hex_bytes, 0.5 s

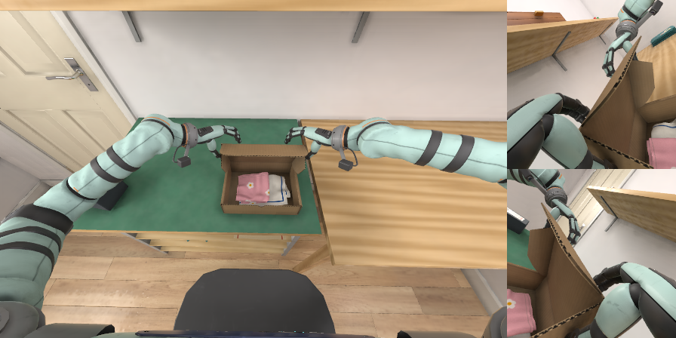R 131 381 364, -41 90 16, -68 -41 61, 62, tips 11 1 104, 18 76 105, 3 75 105. L -75 380 368, 42 90 13, -71 42 -57, 62, tips 11 -1 104, 18 -75 105, 3 -76 105. Base. Camera 593, 0 80 60, 100 0 0

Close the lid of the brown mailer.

9BC5F692953856C5E347180F808808800800800800800800995A0891FAAC53DA2145781E7ED7F8800800800800800800800800800
